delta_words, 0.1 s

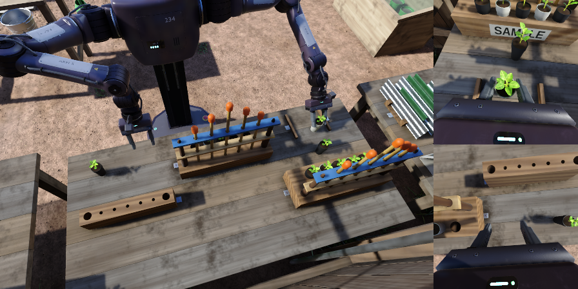R -279 848 458, 9 94 -33, -97 0 -26, 63. L 495 973 640, 18 74 -64, -96 0 -26, 43. Base. Camera 1780, 1 88 47, 100 -1 0

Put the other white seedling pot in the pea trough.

R right 0 L left 9 up 24 near 2 cw 1 close 1 B500500500
